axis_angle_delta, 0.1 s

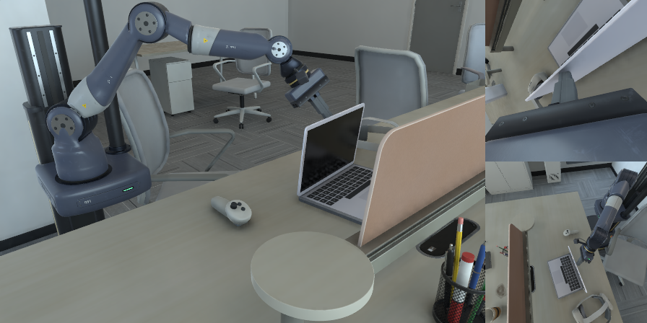R 538 547 959, 46 40 -79, -17 -84 -52, 0. Camera 1211 -247 1268, -74 55 -39, 61 79 -4

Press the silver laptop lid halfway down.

position: 2.8 0.3 -0.2; rotation: 0.14 -0.14 0.98 1.0
